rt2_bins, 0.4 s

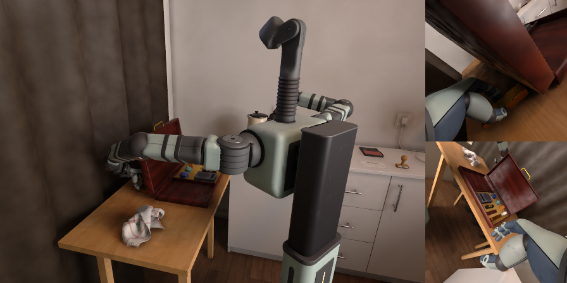R 403 -311 164, -1 1 -100, 58 81 0, 40, tips 13 13 104, 20 66 105, 5 66 105, -8 34 55. L 574 304 22, -13 -16 -98, -46 88 -9, 17, tips 13 -25 104, 20 -55 105, 5 -55 105, -8 -34 53. Base. Camera -466 706 637, 74 -58 -34, -61 -79 1

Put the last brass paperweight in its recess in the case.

0 128 128 128 128 128 128 128 128 128 128 128 128 128 128 128 128 128 128 128 130 129 129 128 128 128 248 128 128 128 129 129 128 128 129 128 128 128 125 128 128 128
